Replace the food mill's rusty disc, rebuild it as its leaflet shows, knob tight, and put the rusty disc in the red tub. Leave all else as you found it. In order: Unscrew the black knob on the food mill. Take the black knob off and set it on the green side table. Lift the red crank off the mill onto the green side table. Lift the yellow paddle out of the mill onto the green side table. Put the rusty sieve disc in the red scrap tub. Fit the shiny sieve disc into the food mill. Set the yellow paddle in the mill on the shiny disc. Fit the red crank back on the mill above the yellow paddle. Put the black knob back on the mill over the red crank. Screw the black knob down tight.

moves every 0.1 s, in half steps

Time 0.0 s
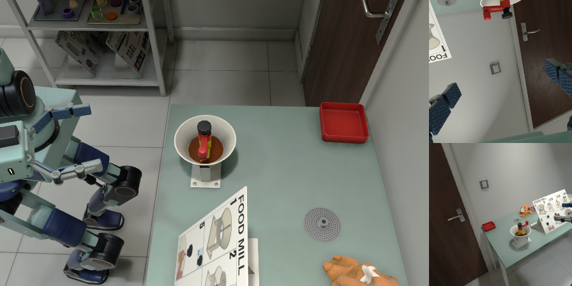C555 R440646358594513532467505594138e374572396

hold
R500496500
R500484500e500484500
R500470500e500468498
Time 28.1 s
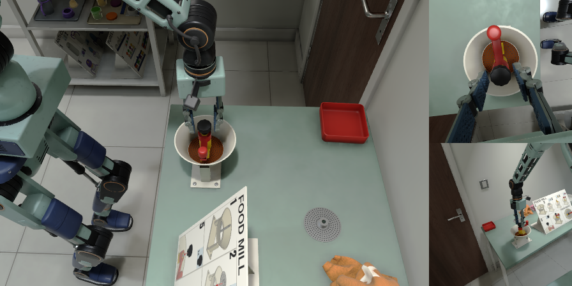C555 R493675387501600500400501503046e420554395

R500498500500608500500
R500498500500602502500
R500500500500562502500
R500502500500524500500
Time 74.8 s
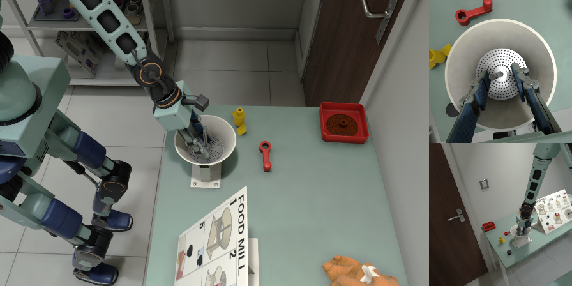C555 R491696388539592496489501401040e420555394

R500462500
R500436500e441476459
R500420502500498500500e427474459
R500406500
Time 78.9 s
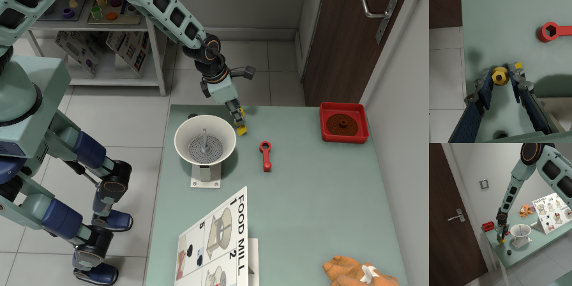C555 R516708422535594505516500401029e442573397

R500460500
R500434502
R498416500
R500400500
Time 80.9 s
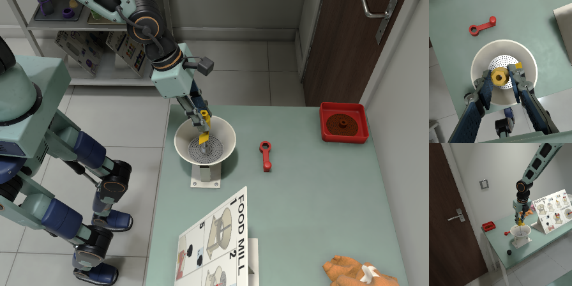C555 R492669388534594495486499401029e401547387

hold
R500508500
R500514502
R500518502
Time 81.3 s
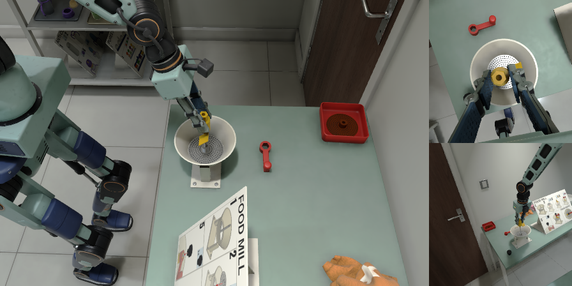C555 R492671388534594495487499401029e402547387

R500516500
R502510500
hold
hold
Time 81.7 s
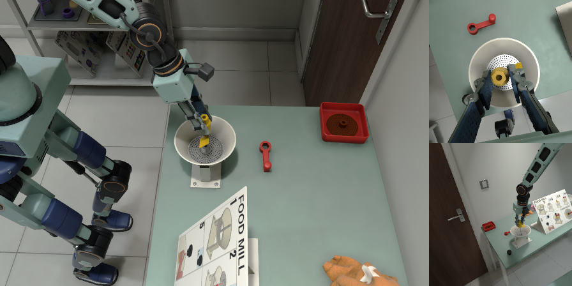C555 R492673388534594495487499401029e403548386

hold
R498514500
R498528500
R500544500
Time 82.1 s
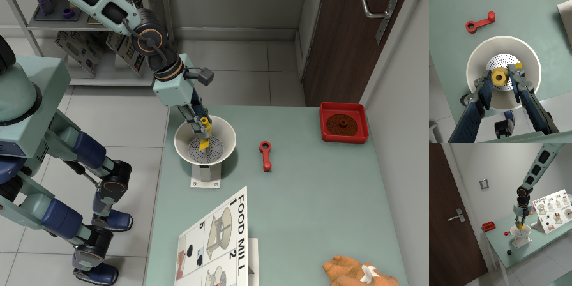C555 R492678388534594495487499401029e405549386

R500552500
R500548500
R500536500
R500524500
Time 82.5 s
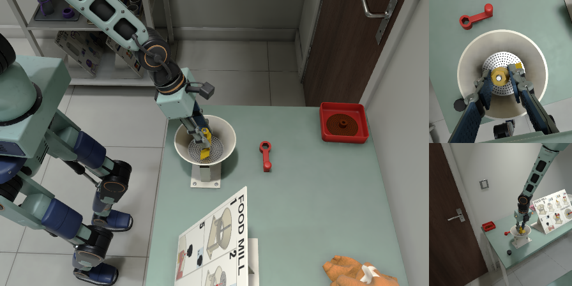C555 R492687388534594495487499401029e413552386

R500518500
R500508500
hold
hold
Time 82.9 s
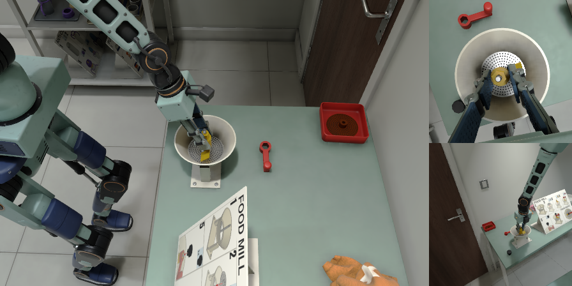C555 R492689388535594495487499401029e415553387

R498504500500500500517
hold
hold
R500498500
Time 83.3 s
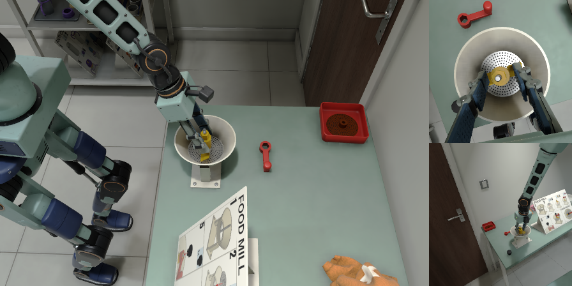C555 R492689388535594495487499401046e415553387

hold
hold
hold
R500482500
R500458500
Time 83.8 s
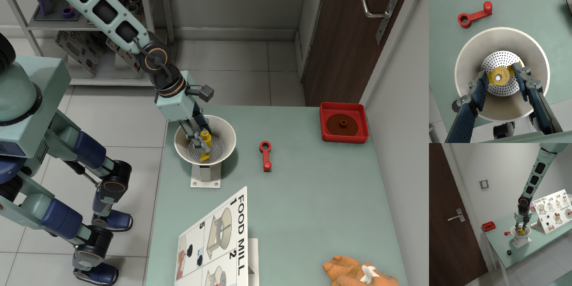C555 R492688388535594495487499401046e414552387

R500428500e445478483
R504414502500496502500
R520424506497478506500
R537446511493458511500
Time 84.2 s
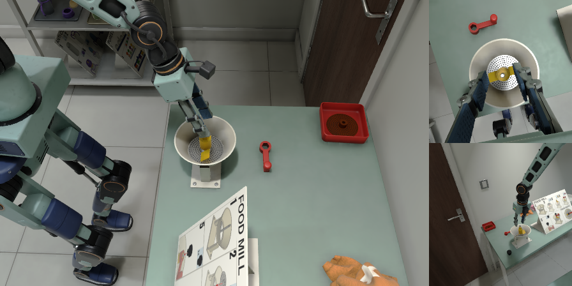C555 R493671388534594496493498400046e403548384

R553474513491444513500
R559496515491436513500
R561506516493432513500
R561506516495430512503
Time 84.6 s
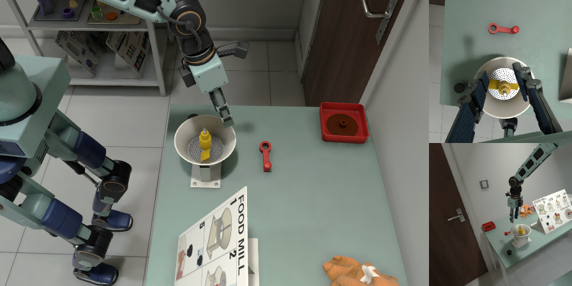C555 R505668391524597502539493408046e414556373

R559506515495432510500
R559506515497430508500
R559510515499432506500
R559514513502432504500
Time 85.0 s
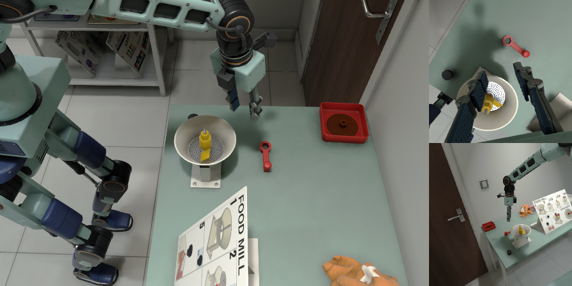C555 R518670394513599509579495439049e429570365

R561522516502430504500e572590482
R559536515504432502500e571594494
R551562513506442501500e564590504
R541584512504454498500e556588507
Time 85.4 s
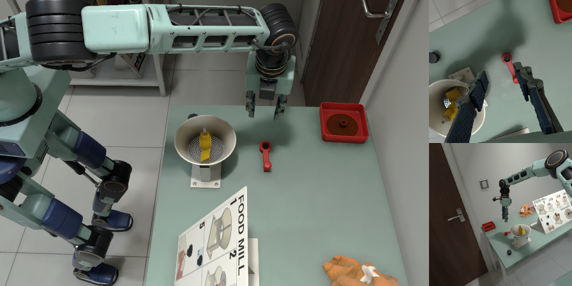C555 R530678397503599516599500485049e445591364

R526596506502472498500
R510594503
R502568500
R500544500
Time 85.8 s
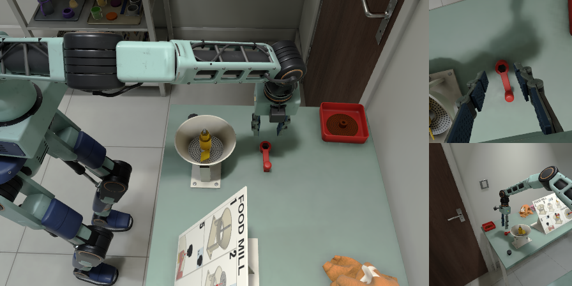C555 R533697398501598518600500497049e451603364

R500522500
hold
hold
R500498498500500500500
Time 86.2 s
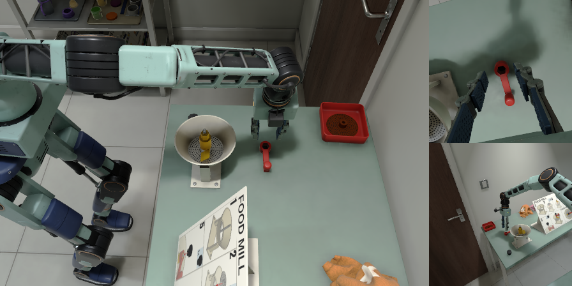C555 R533700398501598517600499497049e451604364

hold
R502502500
R502518500
R500538500
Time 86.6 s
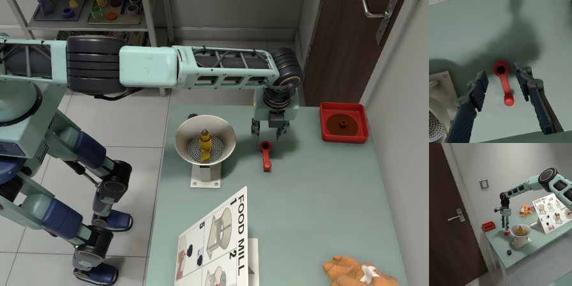C555 R534702397501598517600499497049e452605364

R500552500
R500554500
R500546500
R500532500
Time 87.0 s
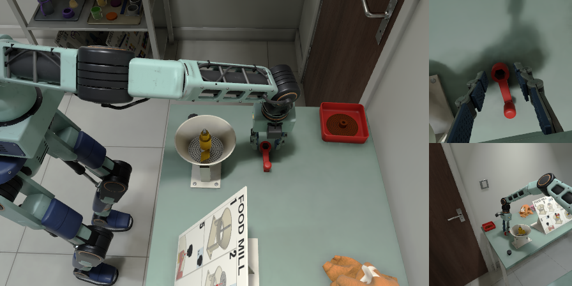C555 R533713397501598517600500497049e454611364

R500516500
hold
hold
R500498498500500500460
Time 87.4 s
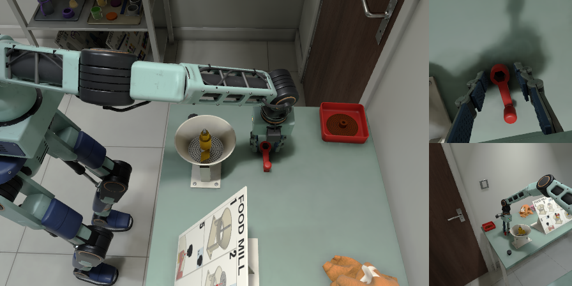C555 R533715397501598517600499497049e454612364

R500500498500500500460
R500500500500500500460
R500500500500500500460
hold
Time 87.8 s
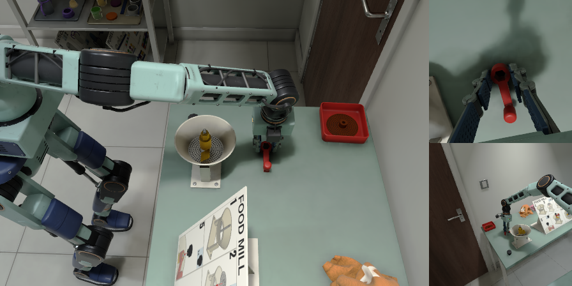C555 R533715397501598517600499497033e454612364

hold
hold
hold
R500482500
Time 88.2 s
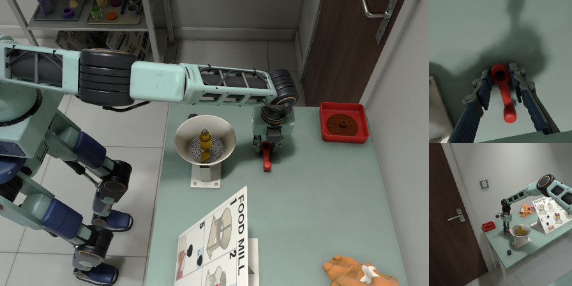C555 R533714397501598517600499497032e454612364

R500460500
R500432500e488468495
R500414502
R498402500
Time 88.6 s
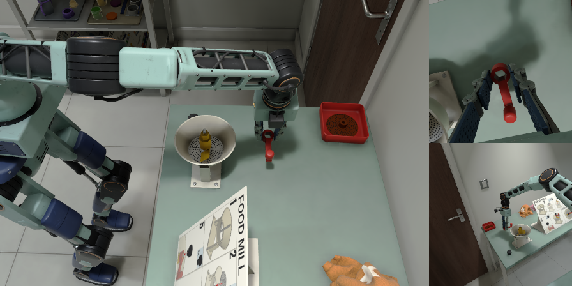C555 R534698397502598517600499497032e451605364

R498396500
R498394500
R494398499
R474406494496500502500e470448497
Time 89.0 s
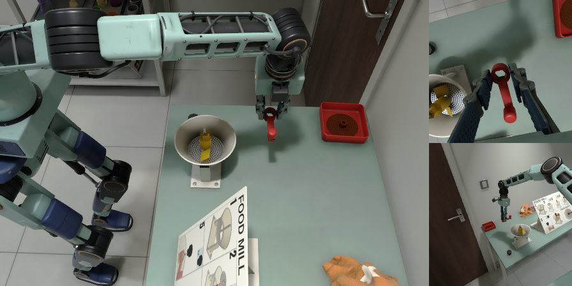C555 R532675397502599517600499497032e447594365

R449414485492500501500
R424442479490500501500
R406470477490500503500
R396486475488500503500
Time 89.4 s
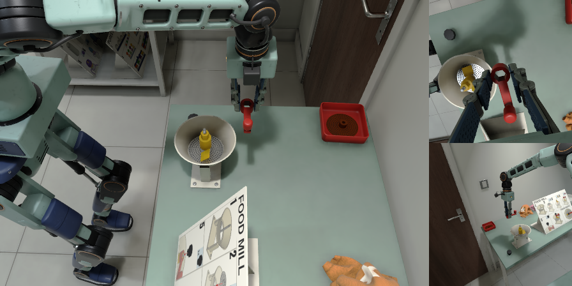C555 R515664393502600509600498497032e434577361

R394492472488498503500e421436487
R396502473488498503500e426444493
R406516473488500503500e436454502
R439542484
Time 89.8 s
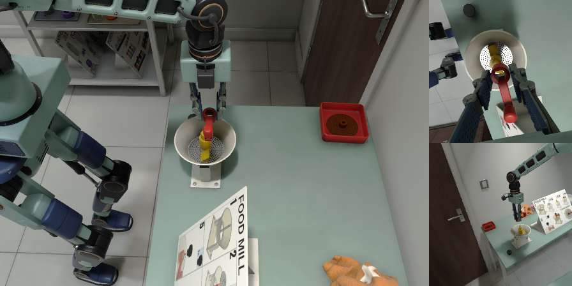C555 R494666387502600500600498497032e417564360

R474564494498500504500
R496560498
R500538500
R498516500
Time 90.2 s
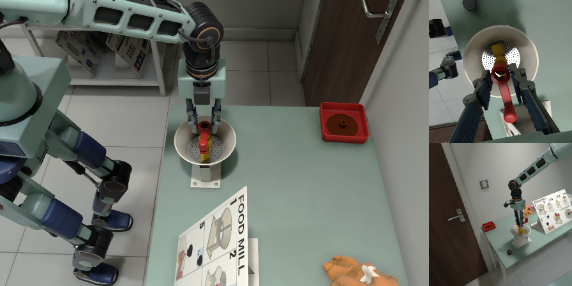C555 R493676387500600500600500498032e419567359

hold
hold
hold
R502506500
R502514500
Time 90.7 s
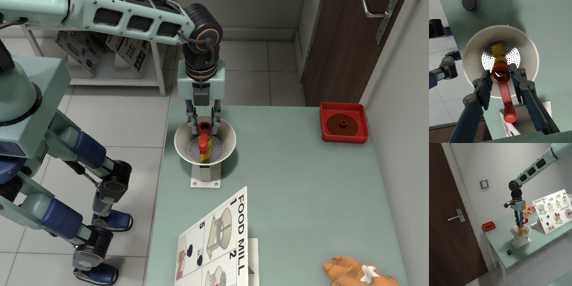C555 R493677387500600500600500498032e420567359

R500518500
R500518500
R500518500500500498500
R500516500
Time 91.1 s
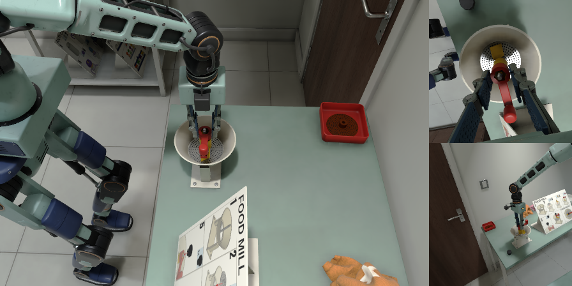C555 R493681387500600500600500498032e421568358

R500510500
R500504500
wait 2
R500502500
R500500500500500500518
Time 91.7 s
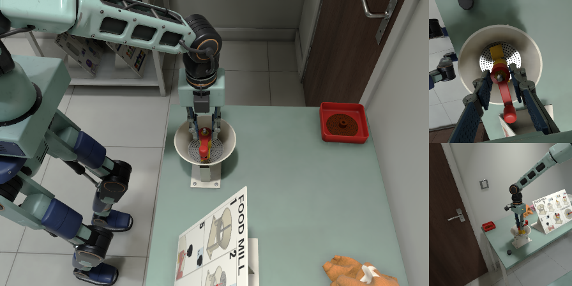C555 R493682387501600500600499498032e421569358

hold
hold
hold
hold
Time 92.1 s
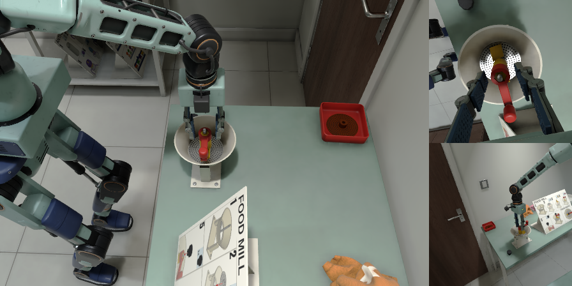C555 R493682387501600500600499498050e421569358

hold
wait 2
R500484500
R500464500
R500438500
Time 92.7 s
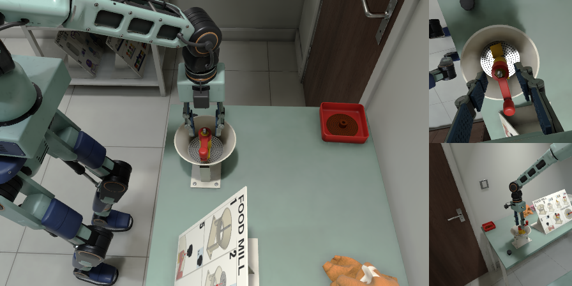C555 R493677387501600500600499498051e420567359

R497424506500498502500e473476508
R494434526500488502500
R488456549500478500500
R482480567500470500500
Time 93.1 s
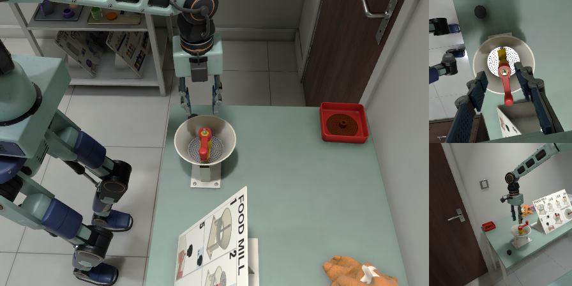C555 R491664394501600500600499509051e415562362

R477500572500466502500
R479512572500464502500
R479514576500464500500
R479520576500466500500
